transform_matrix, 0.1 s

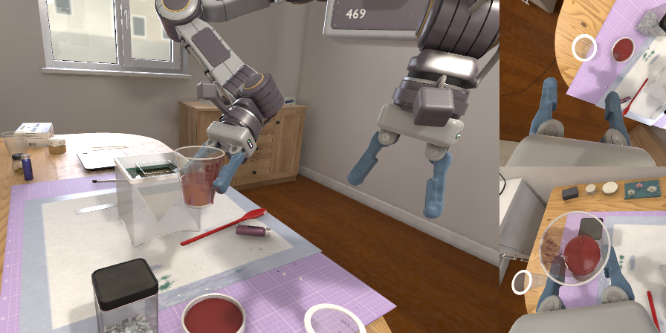R 372 -201 999, 76 -9 -65, -12 -99 0, 54. L 355 53 1042, 9 -13 -99, -21 -97 11, 72. Base. Camera 725 68 1166, -83 -46 -31, -50 86 7
right matrix: 0.642 -0.118 0.758 0.372 -0.078 -0.993 -0.088 -0.201 0.763 -0.002 -0.647 0.999; gripper: 0.054
left matrix: 0.973 -0.213 0.085 0.355 -0.201 -0.971 -0.127 0.053 0.110 0.107 -0.988 1.042; gripper: 0.072
base: 0.000 0.000 0.000

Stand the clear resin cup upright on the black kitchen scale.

right matrix: 0.642 -0.118 0.758 0.372 -0.078 -0.993 -0.088 -0.202 0.763 -0.002 -0.647 0.999; gripper: 0.053
base: -0.001 -0.009 -0.010
